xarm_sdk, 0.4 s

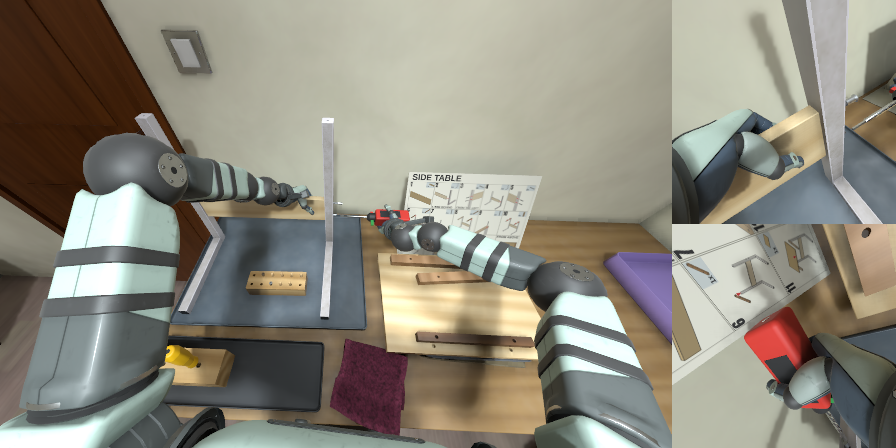R 701 -96 161, 98 20 5, 5 1 -100, 12, tips 11 23 101, 16 49 103, 3 45 102, -11 52 100. L 666 146 183, 2 -47 -88, -100 -4 -1, 9, tips 13 -22 104, 18 -44 105, 3 -43 105, -11 -44 102. Base. Head 6 48. Camera 161 24 698, 65 6 -76, 10 -100 1
right.set_servo_cartesian([700.6, -96.1, 161.1, -86.9, -0.1, -78.3])
right.set_gripper_position(126)
right.move_thumb(11.4, 22.8, 101.4)
right.move_index(16.5, 49.5, 102.8)
right.move_middle(2.9, 45.1, 102.4)
right.move_ring(-11.4, 51.9, 99.5)
left.set_servo_cartesian([665.6, 145.7, 183.0, -179.6, -28.0, -88.2])
left.set_gripper_position(96)
left.move_thumb(12.6, -21.8, 104.5)
left.move_index(17.6, -43.8, 105.1)
left.move_middle(3.4, -43.3, 104.8)
left.move_ring(-11.0, -43.9, 102.3)
base.move(0.0, 0.0, 0.0)
head.move(5.5, 47.8)

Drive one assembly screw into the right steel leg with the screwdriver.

right.set_servo_cartesian([700.3, -95.9, 162.0, -87.0, -0.1, -78.3])
right.set_gripper_position(0)
right.move_thumb(17.4, 62.5, 80.6)
right.move_index(16.8, 29.6, 94.0)
right.move_middle(3.8, 39.0, 100.2)
right.move_ring(-11.0, 48.7, 98.4)
left.set_servo_cartesian([664.8, 147.5, 184.2, -180.0, -28.1, -87.7])
left.set_gripper_position(0)
left.move_thumb(21.4, -70.9, 72.4)
left.move_index(15.6, -21.8, 92.1)
left.move_middle(5.3, -20.2, 87.6)
left.move_ring(-10.0, -37.9, 100.3)
base.move(0.1, 0.1, 0.0)
